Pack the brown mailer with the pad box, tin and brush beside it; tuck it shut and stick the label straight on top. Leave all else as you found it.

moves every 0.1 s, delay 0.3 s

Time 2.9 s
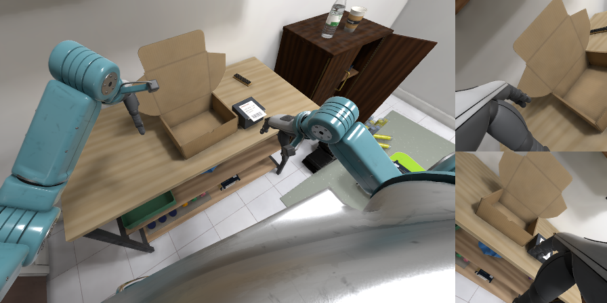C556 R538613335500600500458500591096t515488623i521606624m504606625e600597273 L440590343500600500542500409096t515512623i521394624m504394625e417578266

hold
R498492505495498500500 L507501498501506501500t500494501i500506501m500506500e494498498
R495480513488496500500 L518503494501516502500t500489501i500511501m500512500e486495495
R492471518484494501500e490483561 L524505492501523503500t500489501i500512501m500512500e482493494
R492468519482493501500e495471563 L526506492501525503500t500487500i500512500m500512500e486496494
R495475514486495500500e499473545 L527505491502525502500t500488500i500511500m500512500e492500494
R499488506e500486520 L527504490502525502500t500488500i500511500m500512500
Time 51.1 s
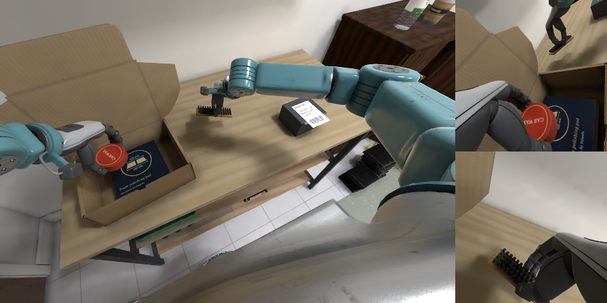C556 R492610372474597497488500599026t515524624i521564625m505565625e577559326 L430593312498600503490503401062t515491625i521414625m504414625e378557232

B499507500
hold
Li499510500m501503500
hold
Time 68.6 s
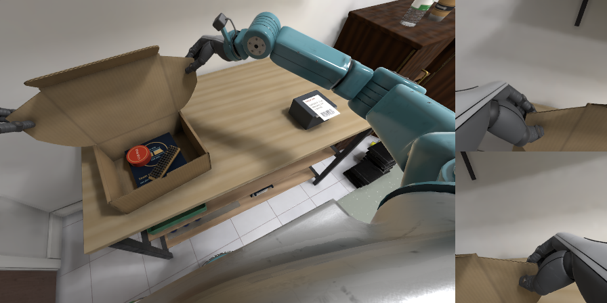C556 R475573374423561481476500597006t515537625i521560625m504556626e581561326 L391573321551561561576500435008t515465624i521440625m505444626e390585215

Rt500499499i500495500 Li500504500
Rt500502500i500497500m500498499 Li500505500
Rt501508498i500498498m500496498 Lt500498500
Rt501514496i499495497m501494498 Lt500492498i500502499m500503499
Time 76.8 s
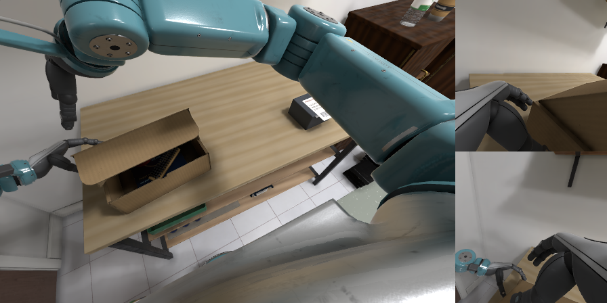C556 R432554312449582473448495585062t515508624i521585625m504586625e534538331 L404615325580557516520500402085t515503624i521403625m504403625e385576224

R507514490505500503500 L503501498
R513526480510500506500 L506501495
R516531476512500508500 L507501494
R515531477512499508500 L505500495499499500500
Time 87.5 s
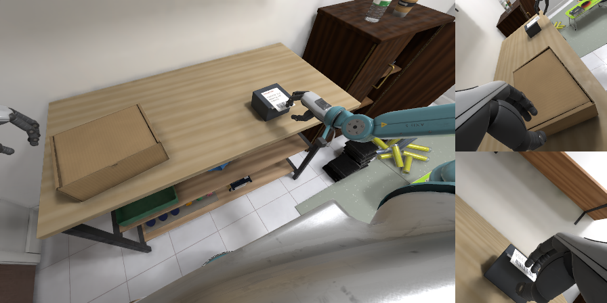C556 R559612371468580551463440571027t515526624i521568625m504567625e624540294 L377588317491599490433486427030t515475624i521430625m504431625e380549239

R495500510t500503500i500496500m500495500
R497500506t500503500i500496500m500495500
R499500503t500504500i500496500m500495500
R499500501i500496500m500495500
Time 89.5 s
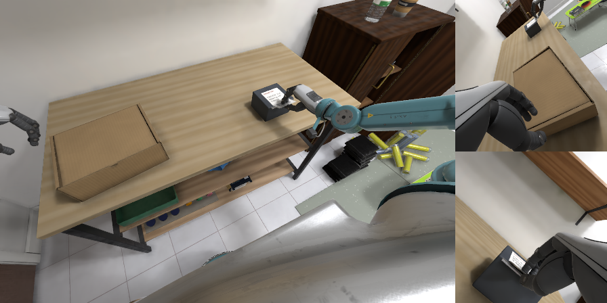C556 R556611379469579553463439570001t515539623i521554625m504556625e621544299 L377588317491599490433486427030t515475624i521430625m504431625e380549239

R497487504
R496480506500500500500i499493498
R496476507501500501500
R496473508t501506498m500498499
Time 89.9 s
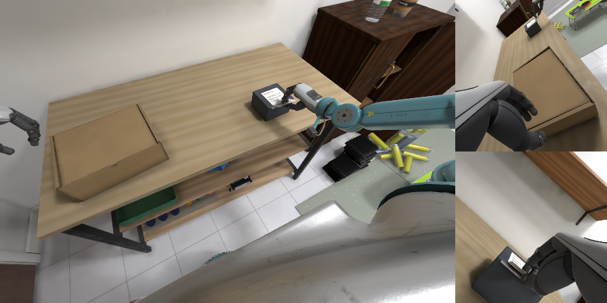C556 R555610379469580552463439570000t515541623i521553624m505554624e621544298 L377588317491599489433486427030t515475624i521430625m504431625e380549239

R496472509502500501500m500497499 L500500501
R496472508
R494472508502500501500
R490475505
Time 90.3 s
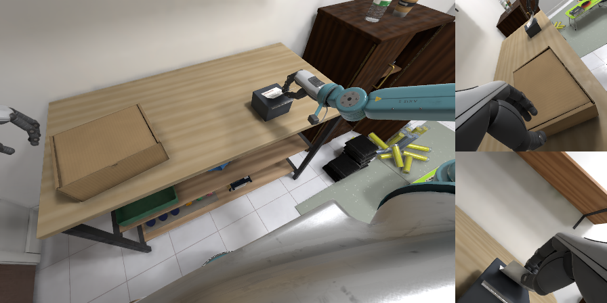C556 R554599383469579553463438570000t515541623i520552624m505553624e622541297 L377588317491599490433486427030t515475624i521430625m504431625e380549239

R483480501502499501500
R474486495
R466491490501499501500
R460495486
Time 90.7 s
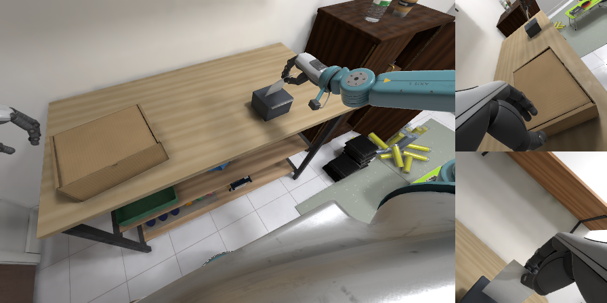C556 R550588385468577555464436568000t515541623i520552625m504553624e623539296 L377588317491599490433486427030t515475624i521430625m504431625e380549240

R457497484501499501500e486506520
R457497484e483506522
R457496484
R457498483500499500500
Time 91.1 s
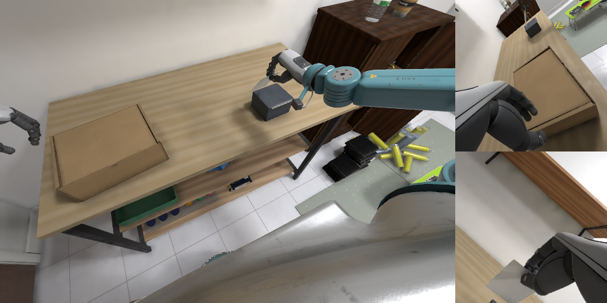C556 R535585381466576555464435567000t515541623i520552625m504553624e620542300 L377588317491599490433486427030t515475624i521430625m504431625e380549240

R457497483501499500500
R458497484
R457497484501499501500
R457497484e466510523
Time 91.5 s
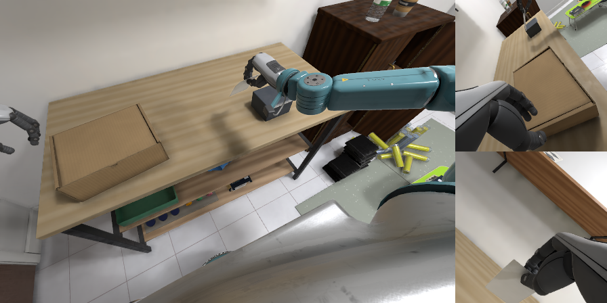C556 R517583374465575556463434566000t515541623i520552625m504553624e612545310 L377588317491599489433486427030t515475624i521430625m504431625e380549240

R457497483e462507523
R457496483501499500500
R457497483
R457497484
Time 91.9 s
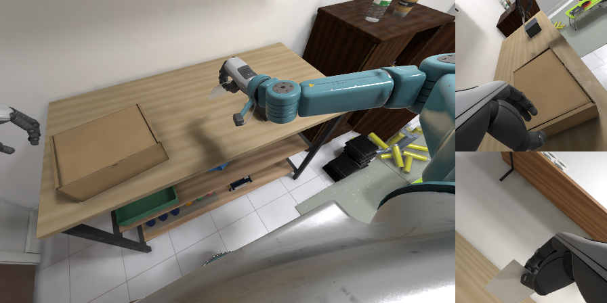C556 R498582367464574557463433565000t515541623i520552625m504553624e599550320 L377588317491599490433486427030t515475624i521430625m504431625e380549240

R457498484e455509513
R457497484501499501500e455507510
R457497483e455506507
R458497483e454506503
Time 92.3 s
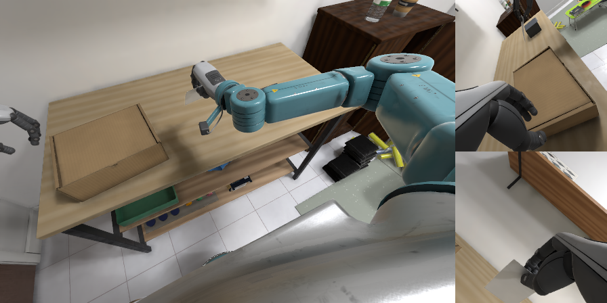C556 R482581361464574557463433564000t515541623i520552625m504553624e581554328 L377588317491599489433486427030t515475624i521430625m504431625e380549240

R457498483501499500500e454505500
R457498484i500494497e455505498
R457498484e455504495
R457497484501499501500e456503492
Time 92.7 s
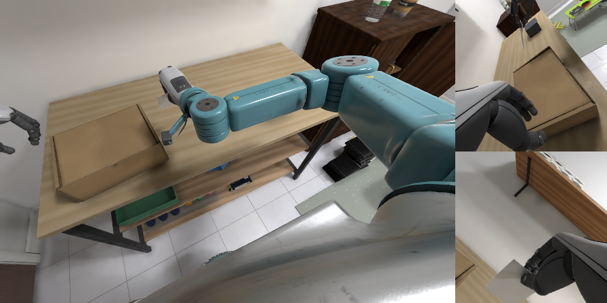C556 R461580353463573557463432563000t515541623i520552625m504553624e561557331 L377588317491599490433486427030t515475624i521430625m504431625e380549240

R457497483e457501490
R458498483e458501487
R458498483e459500484
R457499483501499501500e460500482
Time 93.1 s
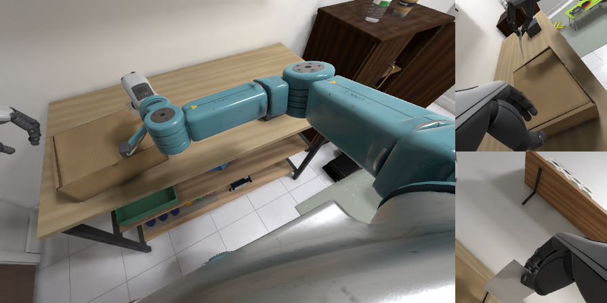C556 R442579346462572558462431562000t515541623i521551624m504553624e542559329 L377588317491599490433486427030t515475624i521430625m504431625e380549240

R457499483e461499480
R457499484501499501500e462498477
R460498484e466497476
R476499489
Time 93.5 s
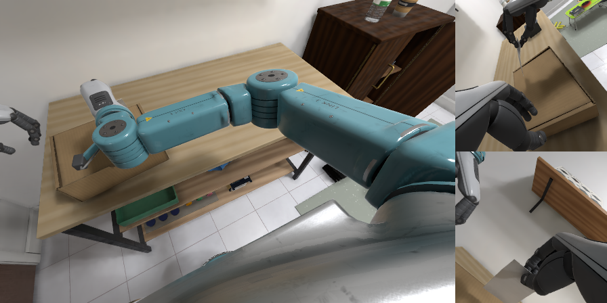C556 R424578339461571558462430561000t515541623i521551624m504553624e524559323 L377588317491599489433486427030t515475624i521430625m504431625e380549240

R492500496500499500500
hold
hold
R500500500
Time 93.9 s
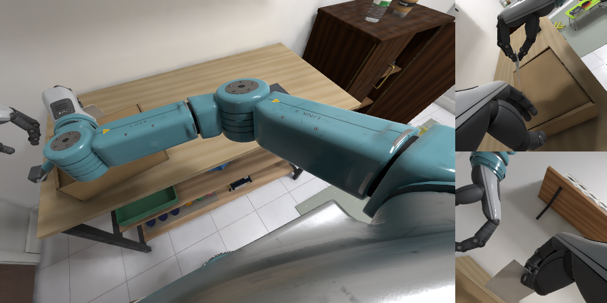C556 R411578334460571558462429560000t515541623i521551624m504553624e510558314 L377588317491599490433486427030t515475624i521430625m504431625e380549240

hold
hold
L499500500
hold
Rt502506499m500496498
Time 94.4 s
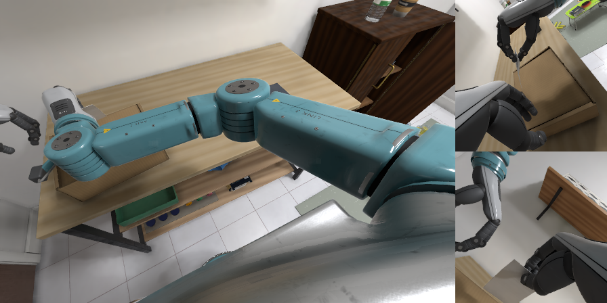C556 R411578334460571558462430560000t515541623i521551624m504553624e510558314 L377588317491599490433486427030t515475624i521430625m504431625e380549240

hold
hold
R496511506500502501500 L507501509
R493521511500503502500 L513503518
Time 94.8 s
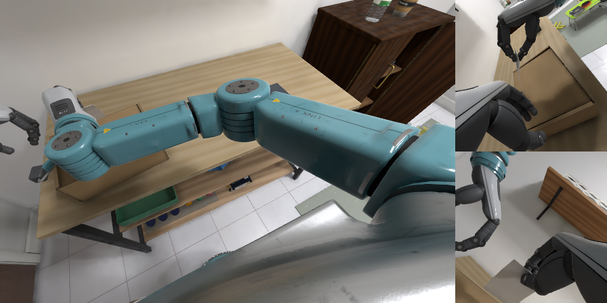C556 R411578334460571558462429560000t515540623i521551624m504553624e510558314 L377588317491599490433486427030t515475624i521430625m504431625e380549240

R495524508500503502500 L516504522
R499521501500502501500 L516503522
R503518495 L516502522
R506516491e505517494 L516503522
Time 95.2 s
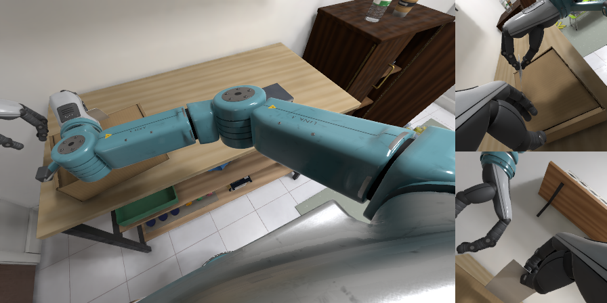C556 R409583337460570559465429561000t515540624i521551624m504552624e509560312 L381589322491599489433486427030t515475624i521430625m504431625e382549243

R508516489501500501500 L516503522
R508517488 L516503521501500501500
R507517489502500501500e505516494 L516505518
R506517491e506519492 L515508515
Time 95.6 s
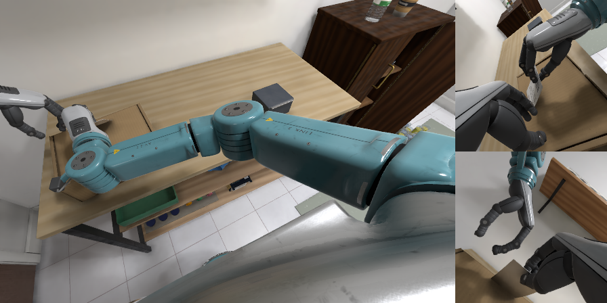C556 R411591335461570560466429561000t515540624i521551624m504552624e509566309 L388591331491599489433486427030t515475624i521430625m504431625e387549252

R505517492501500501500 L514512512
R504515494501500501500 L514515508
R503514496501500501500 L513517505
R502512497t501507497i500494498 L512517504
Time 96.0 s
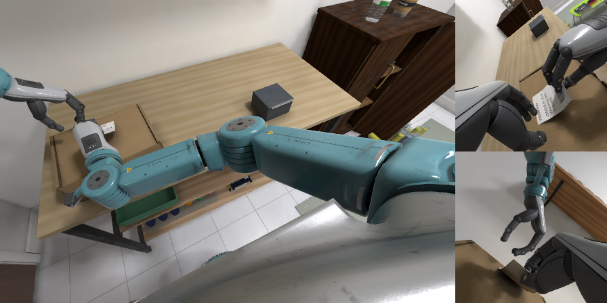C556 R413598330460568561467427560000t515540624i521551624m504552624e511574306 L394593339490599490433486427030t515475624i521430625m504431625e393549259

R501507498e502507495 L509516503
R501502499 L506514502
L502513500
L501511500
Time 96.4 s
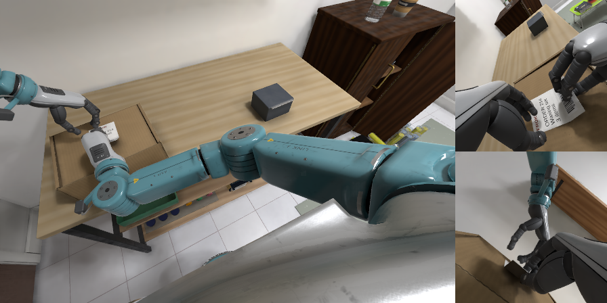C556 R414604329459567562468426559000t515540624i521551624m504552624e512577304 L400600341490599490433486427030t515475624i521430625m504431625e396553260

R500500500 L500506500
hold
hold
R499500501498500499500t500504499i500497499m500499499 Li500498501
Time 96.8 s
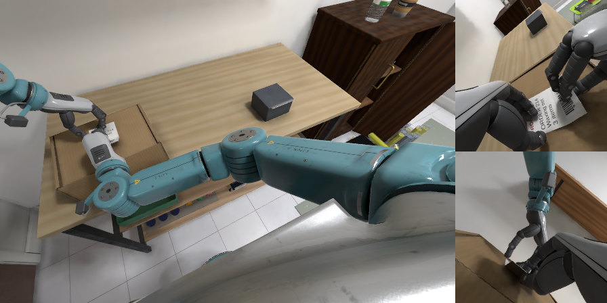C556 R415604329459567562468426559000t515540624i521551624m504552624e513579303 L401604342490599490433486427029t515475624i521432625m504431625e397555261

R499499503496500498500t501500500i500501500m500499500 Li500497501
R498498504496500497500t500499500m500501500
R498498504496500496500t500498500i500502500m500502500
R498499505495500496500t500497500i500502500m500503500 Li500496501
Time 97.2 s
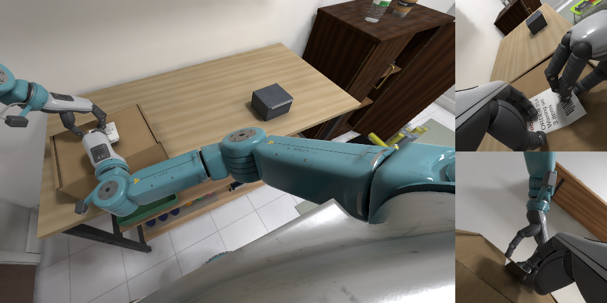C556 R414604329459568561467427560000t515539624i521551624m504552624e512579303 L401604342491599491433487427029t515475624i521432625m504431625e396555261

R499499505494500496500t500496500i500503500m500504500
R499500504493500496500t500492501i500507501m500507501
R499500504491500494500t499491501i500508501m500506501 Li501496501
R499500503489501493500t498491501m500505501e495487506
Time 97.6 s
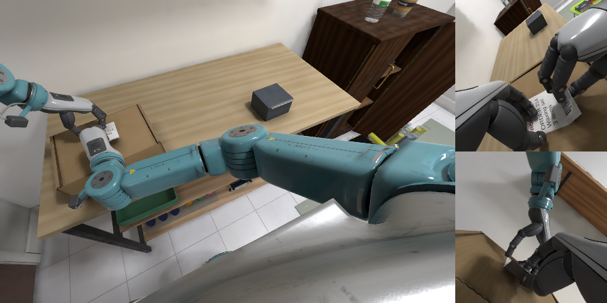C556 R414603330463574556463433565000t516538623i521553624m504554624e512577304 L400604342491599491433487427029t515475624i521432625m504431625e396555261

R499501502487501492500t498493501e493481509 Li501495501e499498500
R500500500488500493500t497496500e494481509
R502499497491499494500i500501500e497484508
R504499493494500495500
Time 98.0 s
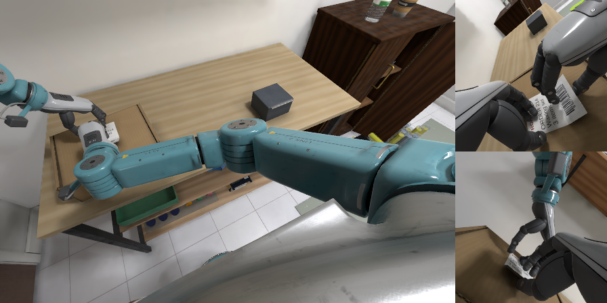C556 R414604331470584545459447574017t516529624i521561625m504561625e511574306 L401604342491599491433487427029t515475624i521432625m504431625e397555261

R506498491496500497500t498499500 Li500494501
R506499491497500498500t500503500
R506499492498500499500t501504500
R503499494
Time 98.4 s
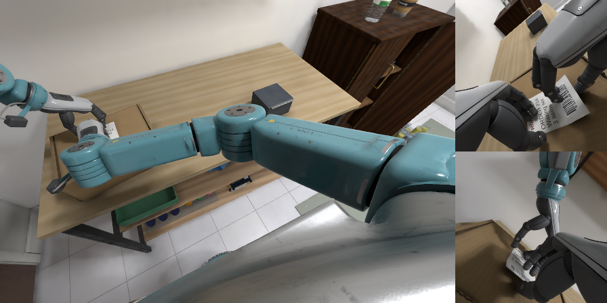C556 R415604329478591534455459580020t514527624i521562625m504562625e509567309 L400604342491599491433487427029t515475624i521432625m504431625e396554261

R501500498499500500500t501502500 Li500493501
Li500493502
hold
hold
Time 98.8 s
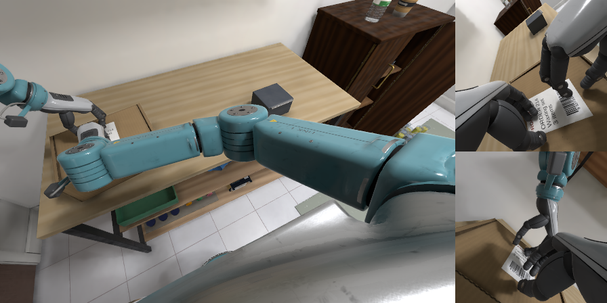C556 R417603325478592532455462580017t515530624i521562625m504562625e510568309 L400604342491599491433487427029t515475624i521432625m504431625e396554261

hold
R499501501 Li500493501
hold
Li500492501
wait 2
R516489507499497499500e516491519 L500500499
R532479513498493497500e533486534 L503496495i500492501
R541479519497489496500e545486538 L512496484
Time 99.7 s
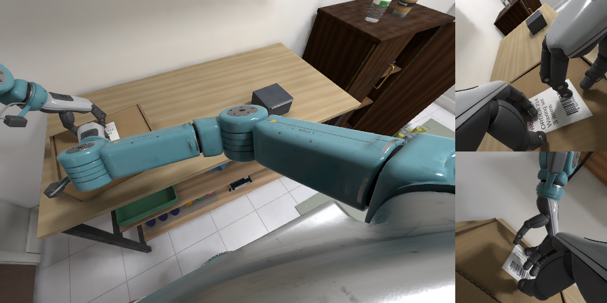C556 R417603326479593531455462581016t515531624i521562625m504562625e510568309 L400604342491599491433487427029t515475624i521431626m504431625e396554261

R541483521496485495500e550487534 L518498473i500502499
R540485522496483494500e553485529 L513504477i500506499
R540486523496483494500e553483524 L507508489i500506499
R541488523495483494500e552482519 L503508497
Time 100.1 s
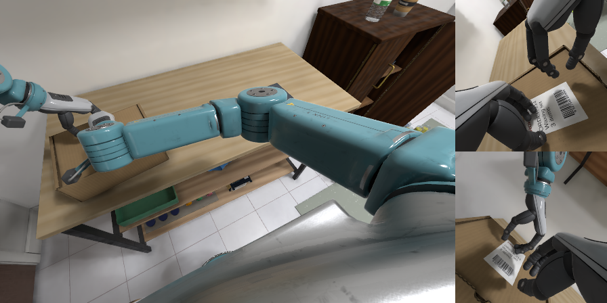C556 R428597329479594527446466577016t515531624i521562625m504562625e522564320 L403603338490599490433486427033t515475624i521424627m504431625e393555257

R537489521495484494500
R523492513497490497500
R508497505499496499500
L500498498
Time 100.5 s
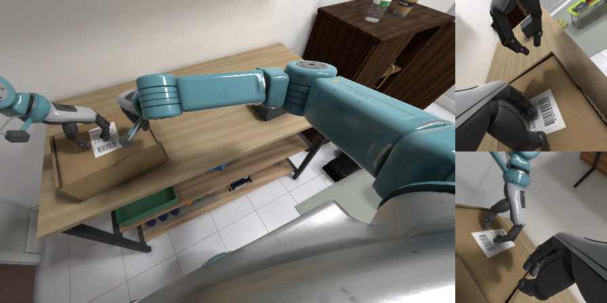C556 R443592337481596518428474565016t515531624i521562625m504562625e544557330 L407605332490599491433486427030t515475624i521430625m504431625e389558251

L502494495499500500500
L509494485
L515498476
L513505479
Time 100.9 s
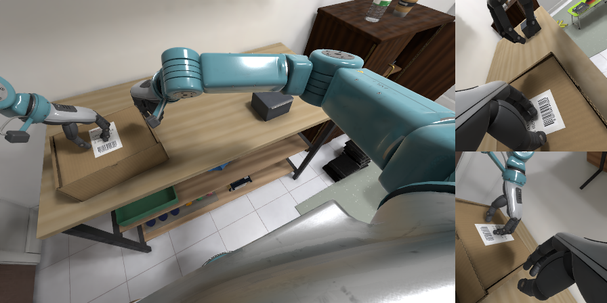C556 R451589342483598512420479556016t515531624i521562625m504562625e552554332 L407605332490599490433486427030t515475624i521430625m504431625e389558250

L506508490
L502507498
L500504500
hold
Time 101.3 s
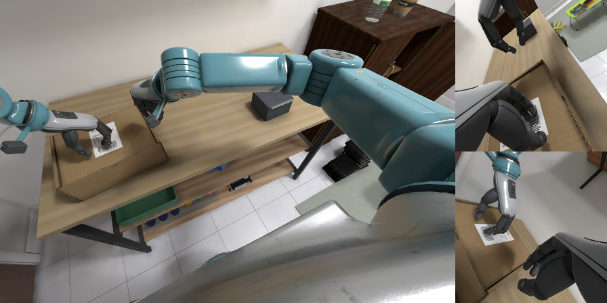C556 R451589342483598512420479556016t515531624i521562625m504562625e552554332 L411604325490599490433486427030t515475624i521430625m504431625e385559244

L499501499
L495491497
L490479493
L481472488
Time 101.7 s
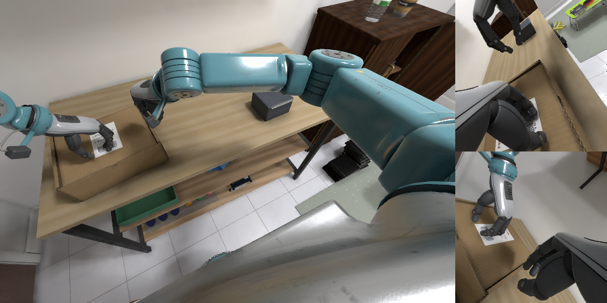C556 R451589342483598512420479556016t515531624i521562625m504562625e552554332 L412605324491599490433487427030t515475624i521431625m504431625e385560243

L474474482
L467476479e486484478
L463477476
L462477475
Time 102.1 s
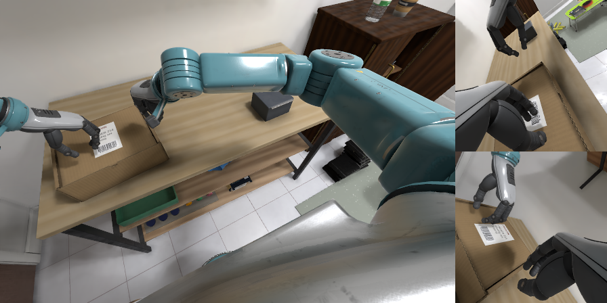C556 R451589342483598512420479556016t515531624i521562625m504562625e552554332 L406597320490599490433486427030t515475624i521431625m504431625e382557241

L465479477
L478487486
L492495495
hold
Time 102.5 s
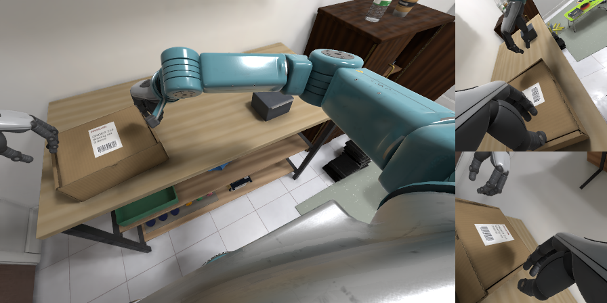C556 R451589342483598512420479556016t515531624i521562625m504562625e552554332 L391587310490599490433486427030t515475624i521431625m504431625e377550231

L500500500
hold
hold
hold
hold
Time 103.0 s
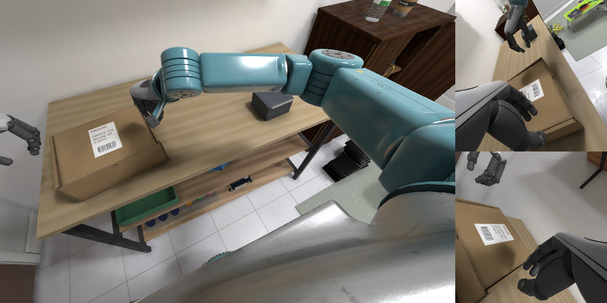C556 R451589342483598512420479556016t515531624i521562625m504562625e552554332 L387584307490599490433486427030t515475624i521431625m504431625e376549228

R500500499
hold
hold
hold
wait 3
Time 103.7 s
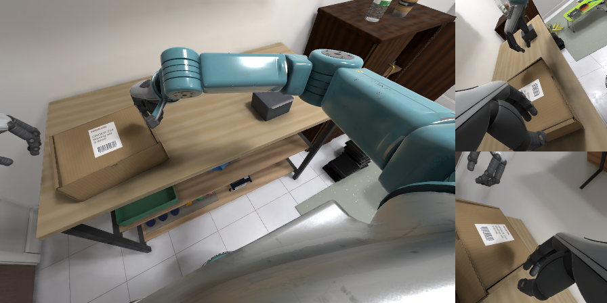C556 R451589341483598512420479556016t515531624i521562625m504562625e552554332 L387584307490599490433486427030t515475624i521431625m504431625e376549228

hold
hold
hold
hold
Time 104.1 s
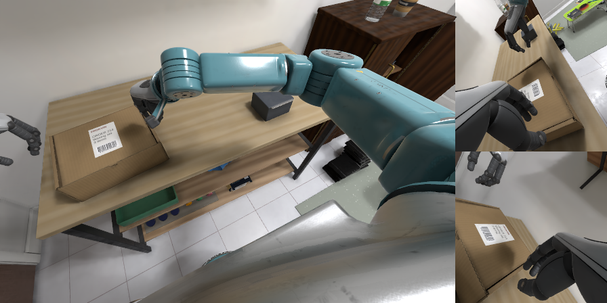C556 R451589341483598512420479556016t515531624i521562625m504562625e552554332 L387584307490599490433486427030t515475624i521431625m504431625e376549228

hold
hold
hold
hold
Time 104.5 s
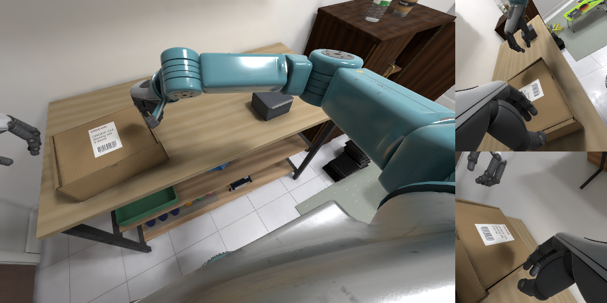C556 R451589341483598512420479556016t515531624i521562625m504562625e552554332 L387584307490599490433486427030t515475624i521431625m504431625e376549228

done
